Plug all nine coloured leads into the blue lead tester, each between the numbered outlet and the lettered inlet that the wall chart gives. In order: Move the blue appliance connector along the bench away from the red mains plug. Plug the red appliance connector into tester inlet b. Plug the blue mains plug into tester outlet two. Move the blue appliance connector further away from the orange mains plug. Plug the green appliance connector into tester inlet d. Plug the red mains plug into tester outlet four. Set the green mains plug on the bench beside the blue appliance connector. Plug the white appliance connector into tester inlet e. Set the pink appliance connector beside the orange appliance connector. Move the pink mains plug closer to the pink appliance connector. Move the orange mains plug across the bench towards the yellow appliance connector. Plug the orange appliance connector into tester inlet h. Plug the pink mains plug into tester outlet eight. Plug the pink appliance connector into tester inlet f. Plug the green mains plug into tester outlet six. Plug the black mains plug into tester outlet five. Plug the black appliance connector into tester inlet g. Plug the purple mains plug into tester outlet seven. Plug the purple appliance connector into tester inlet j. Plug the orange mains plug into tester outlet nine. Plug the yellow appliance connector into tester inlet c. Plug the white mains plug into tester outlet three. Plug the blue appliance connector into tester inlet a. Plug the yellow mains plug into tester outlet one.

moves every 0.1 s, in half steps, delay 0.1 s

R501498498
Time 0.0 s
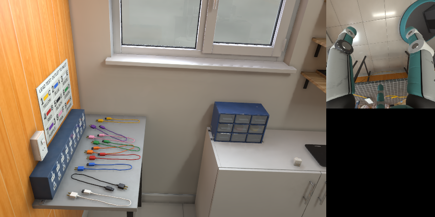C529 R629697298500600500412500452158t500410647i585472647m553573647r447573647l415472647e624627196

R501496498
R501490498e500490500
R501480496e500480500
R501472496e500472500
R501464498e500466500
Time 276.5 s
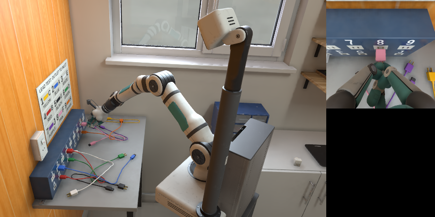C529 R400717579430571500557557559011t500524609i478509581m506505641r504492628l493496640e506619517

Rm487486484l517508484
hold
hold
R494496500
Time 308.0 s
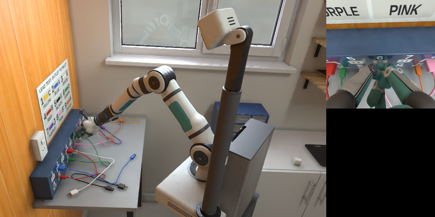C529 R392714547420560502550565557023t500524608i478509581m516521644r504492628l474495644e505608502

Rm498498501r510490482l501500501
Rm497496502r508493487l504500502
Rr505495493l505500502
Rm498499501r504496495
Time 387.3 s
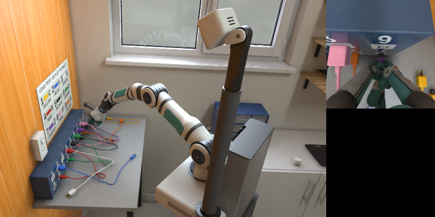C529 R396729594440580502564546562015t500524607i477509581m512507646r504492628l489492645e499638526

hold
R496498499
hold
hold
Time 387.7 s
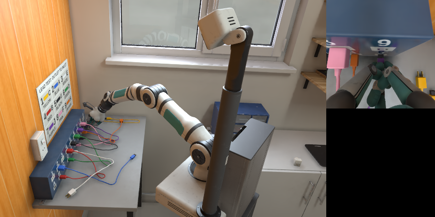C529 R396729595440580502564546562015t500524607i477509581m511509646r504492628l489494645e498639526

hold
hold
R494498500
R489498500
R486498499
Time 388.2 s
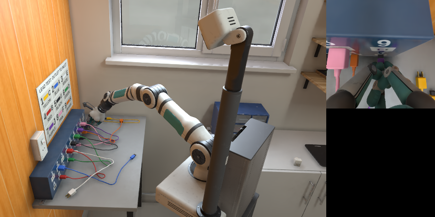C529 R395729595440580502564546562016t500524608i477509581m511509646r504492628l488495645e498639526

R486498497
R489498496
hold
hold
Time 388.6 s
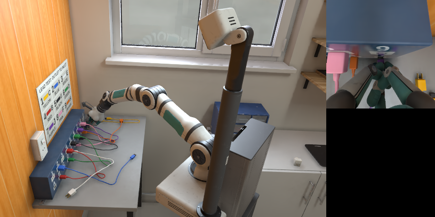C529 R394729595440580502564546562016t500524607i477509581m511511646r504492628l487497645e498641526

R493500497m498499497l502500497
Rm506509500l490497500
Rm507508500l490496500
Rm507508499l490496499
Rm503504500r505496493l492497500
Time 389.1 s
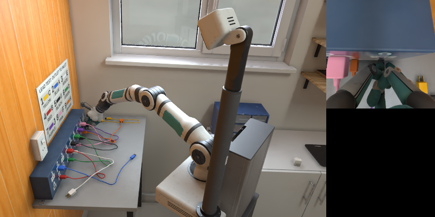C529 R392730594440580502564546562021t500524607i477509581m514517646r504492628l481495644e497642526

Rm499501501r506495491l497498501
Rr505496493l500499502
Rm497499501r504496494l502500502
hold
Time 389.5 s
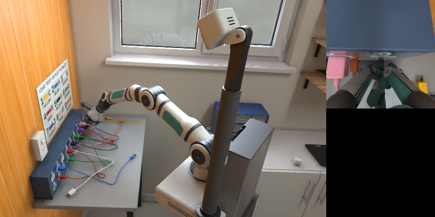C529 R392729595440580502564546562023t500524607i477509581m516520646r504492628l475492645e497641526

Rl501500501
hold
hold
R514500501500500496500
R527502502497502492500
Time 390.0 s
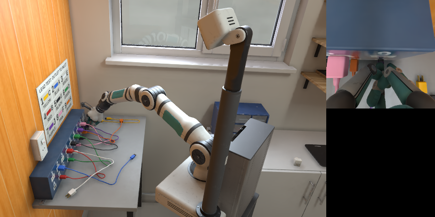C529 R393729595440580502564546562022t500524609i477509581m514520647r504492628l476492646e497641526

R533506502495502492500
R532508502495502492500
R519504501
R506500500498500499500
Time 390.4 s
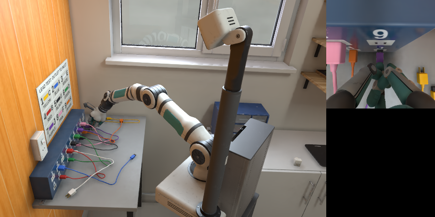C529 R399731595445584501567544560022t500524608i477509581m514520647r504492628l476492646e499640526

hold
hold
Rm494492500l510503500
Rm490486494l516505495
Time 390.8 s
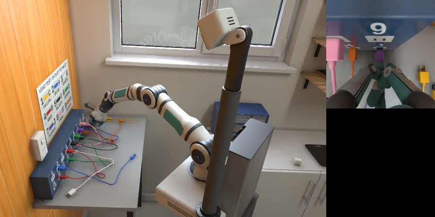C529 R399731595445584500567544559022t500524608i477509581m514520647r504492628l476492646e499640527

Rm487482488l521507488
Rm488483486l520506486
Rm489484485l519506485
Rm488485484l518507484
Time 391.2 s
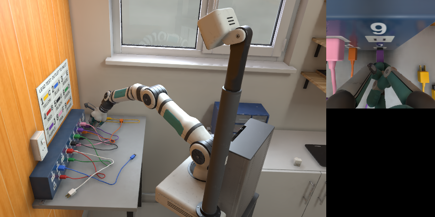C529 R399732595446584500567544559011t500524609i477509581m505506640r504491628l492496641e499640527

hold
Rr504497494
hold
Rm487487485l517508484
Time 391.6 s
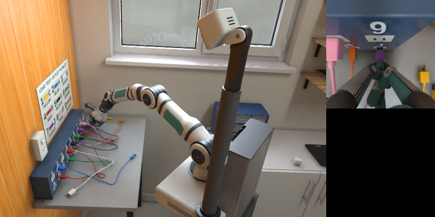C529 R399732595446584500568544559011t500524608i477509581m506504639r504492628l493496640e499640527

hold
hold
R494496498
R488494498
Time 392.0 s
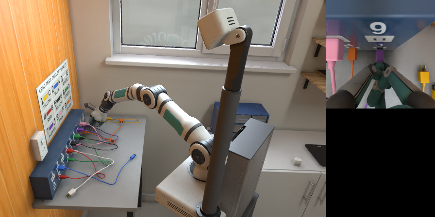C529 R399732595446584500568544559011t500524607i477509581m505505639r504492628l493496639e499640527

R482494497
R477494498l517508484
R473494498m489485486l519507484
R471494497l519506484
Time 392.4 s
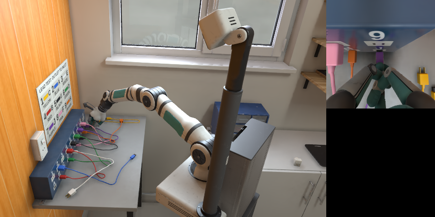C529 R398731596446584500568544559011t500524608i477509581m502508639r504492628l489499639e498643527

R469494497
R469492497
R465492495
R464494494
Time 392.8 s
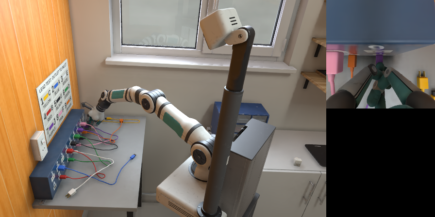C529 R395731596446584499568544559014t500524607i477509581m498512638r504492628l485503639e496646527

R465494495
R472496495
R484500496
R500502496
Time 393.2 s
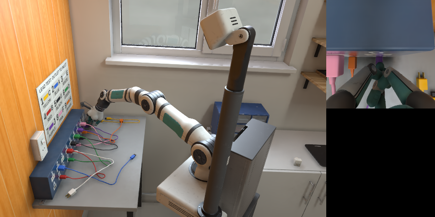C529 R394730596447585499568543559016t500524608i477509581m495514638r504492628l483506639e496648527

R512502496
R517500496
R512496496l521504485
R506494496
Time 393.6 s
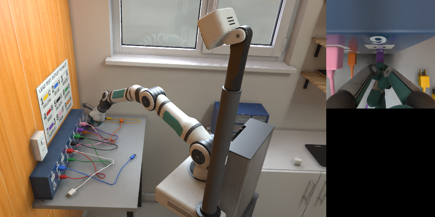C529 R397732595446584500567544560011t500524607i477509581m502507638r504492628l490498639e497643527

hold
Rl518508485
hold
hold
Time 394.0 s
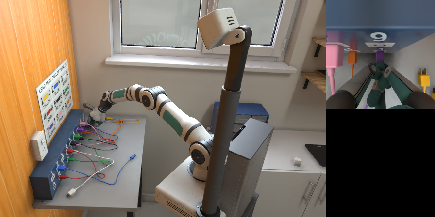C529 R397732595446584500567544559011t500524607i477509581m503506639r504492628l491497639e498642527

hold
Rm494492494l514506491
Rm506508500l486495507
Rm506508500l486495507
Rm507508499
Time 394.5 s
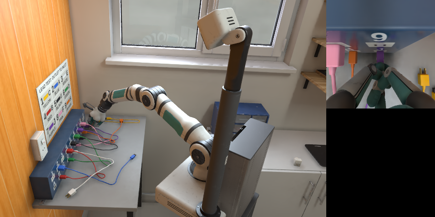C529 R397731595445584500567544559013t500524608i477509581m505509639r504492628l487496642e498642526

Rm509512504
Rm507509506
Rm503503505
Rm500500504
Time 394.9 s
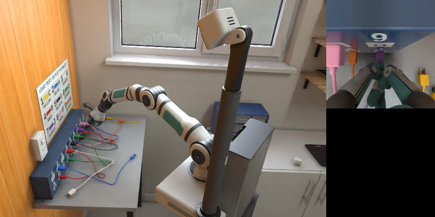C529 R397731595445584500567544559023t500524607i477509581m515521643r504492628l477493646e498642526

Rm500499503
Rm500499502
hold
hold
R511484500
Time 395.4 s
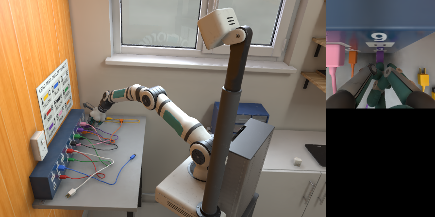C529 R397731595445584500567544559022t500524608i477509581m515520647r504492628l477492646e498642526

R521466502500502500500
R531452503499510508500
R535446505498522516500
R535442509496532520500
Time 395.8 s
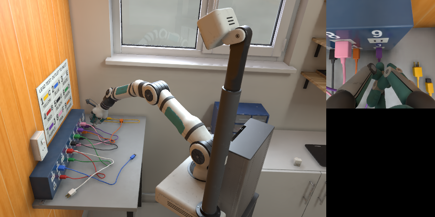C529 R402724596442581503569547555022t500524609i477509581m514520647r504492628l477492646e501634525

R535442514498538521500
R541446516502544522500
R547452518503550520500
R554462521503554514500
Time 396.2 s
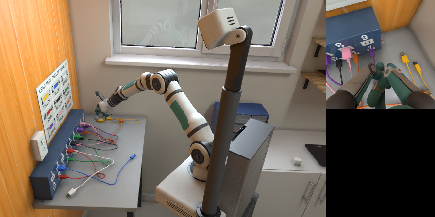C529 R410711599433571523574559533022t500524607i477509581m514520647r504492628l477492646e509618520

R556474522505554510500
R547488518504546506500
R535498514502534501500
R530498512500528500500
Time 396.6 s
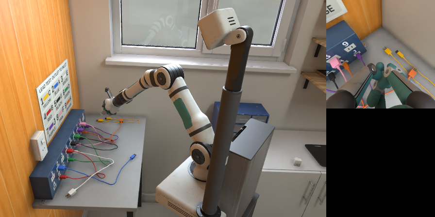C529 R421707605442566548577564506022t500524609i477509581m514520647r504492628l477492646e514608513

R530498512502528501500
R528500511500526500500
R524502509498522499500
R522502509497520497500
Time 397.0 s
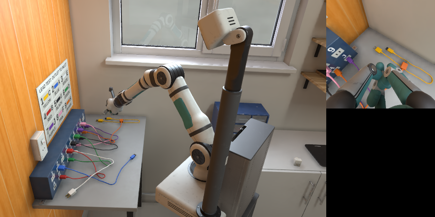C529 R427707608452565559576564491022t500524607i477509581m514520647r504492628l477492646e514606511

R521502508498520495500
R521502506499520497500
R527506513497526497500
R541516522493540495500
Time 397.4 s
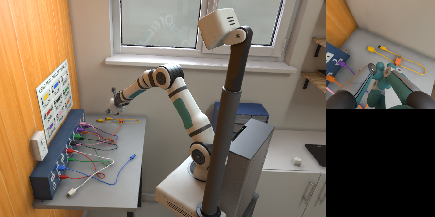C529 R432708610463567564575562478022t500524608i477509581m514520647r504492628l477492646e513607510

R547534527488550493500
R541552527484552492500
R525560523484544492500
R511552515490526494500
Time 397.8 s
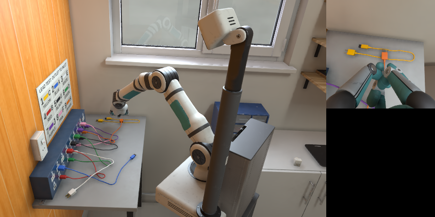C529 R441717616491575565565554446022t500524608i477509581m514520647r504492628l477492646e509613514

R505534508494512498500
R503512503
hold
hold
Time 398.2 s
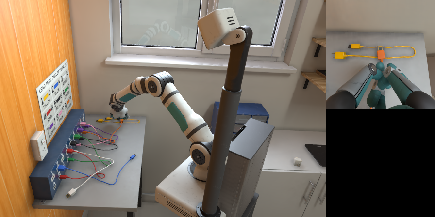C529 R442724617498578562561551439022t500524608i477509581m514520647r504492628l477492646e504620517

hold
R502504511
R503512525
R503522536503500499500
R503528537
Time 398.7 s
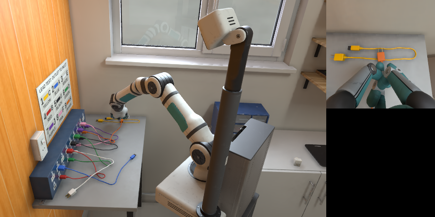C529 R442725620498578562561551439022t500524609i477509581m514520647r504492628l477492646e504622519

R501532524
R502530511
R503520503
R502512501
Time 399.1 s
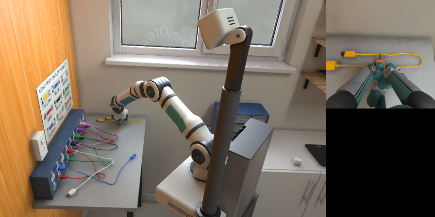C529 R442732626498577563561551439022t500524608i477509581m514520647r504492628l477492646e502629523

hold
R503502499
hold
R503498499
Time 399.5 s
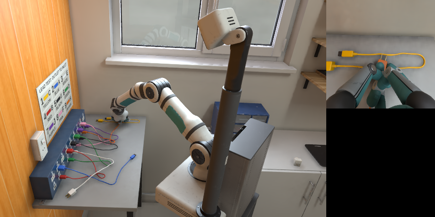C529 R442734626498577563561551439022t500524609i477509581m514520647r504492628l477492646e502630524

Rm494492500l510503500
Rm490486494l517505493
Rm487482488l521507488
Rm486483487l520508487
